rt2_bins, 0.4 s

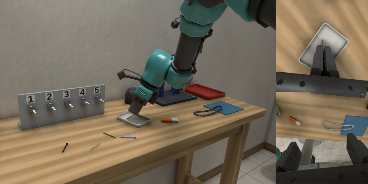R 632 -357 254, 0 0 -100, 0 -100 0, 94. L 709 -115 48, 38 18 -91, 42 -91 0, 3. Camera 246 477 347, 58 -76 -30, -78 -62 6

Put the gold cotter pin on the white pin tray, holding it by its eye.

0 128 128 128 128 128 128 0 122 126 113 128 128 128 242
